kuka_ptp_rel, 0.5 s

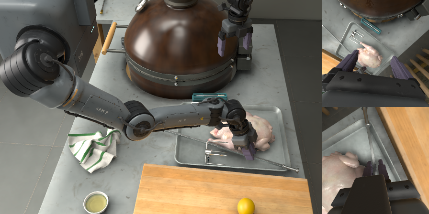R joints 34 -13 -35 42 21 -60 34, 625 -18 49, 39 -13 -91, -30 -95 0, 20. L joints 108 37 -120 89 -72 15 78, 543 264 317, 0 0 -100, 89 45 0, 94. Torso joints 662. Base. Camera 425 -831 1102, -11 70 -71, 99 11 -4

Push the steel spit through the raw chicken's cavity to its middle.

R: PTP_REL {A1 1.74, A2 -1.66, A3 0.51, A4 -6.94, A5 -1.29, A6 4.37, A7 2.05}
R: GRIP(0.4)
L: PTP_REL {A1 0.06, A2 0.22, A3 -0.04, A4 0.30, A5 -0.08, A6 -0.06, A7 0.04}
